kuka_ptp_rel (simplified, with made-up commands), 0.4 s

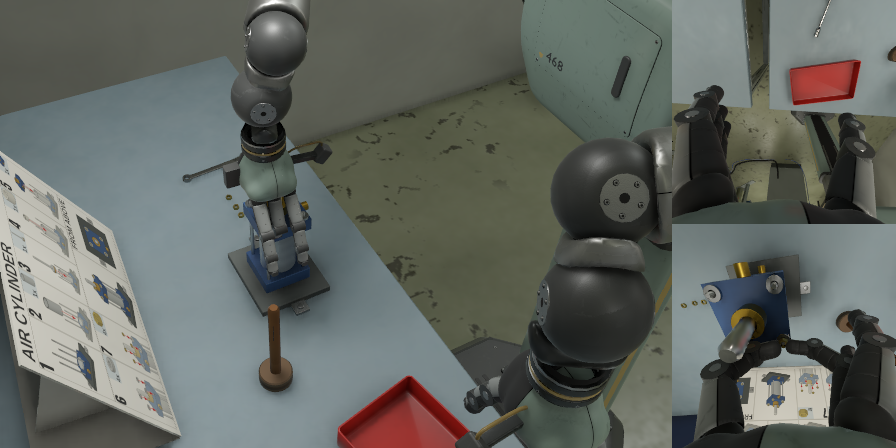R joints 108 26 -113 96 -73 15 72, 549 -133 160, 0 0 -100, 5 100 0, 4, tips 0 -12 129, 23 77 145, 0 9 131, -23 78 145. L joints -33 139 32 91 -77 39 -148, 537 402 340, 0 0 -100, 0 -100 0, 126, tips 0 76 145, 23 -74 147, 0 -74 147, -23 -74 147. Torso joints 816. Base. Camera 866 606 996, -35 -60 -72, -88 47 4

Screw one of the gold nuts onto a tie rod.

R: PTP_REL {A1 3.43, A2 -1.40, A3 -5.52, A4 0.50, A5 5.02, A6 2.84, A7 -34.17}
R: GRIP(7.0)
R: SET_thumb({thumb_x 0.0, thumb_y -5.0, thumb_z 2.0})
R: SET_middle({middle_x 0.0, middle_y 8.0, middle_z 4.0})
L: PTP_REL {A1 -0.02, A2 0.08, A3 -0.02, A4 -0.14, A5 -0.03, A6 0.09, A7 -0.09}
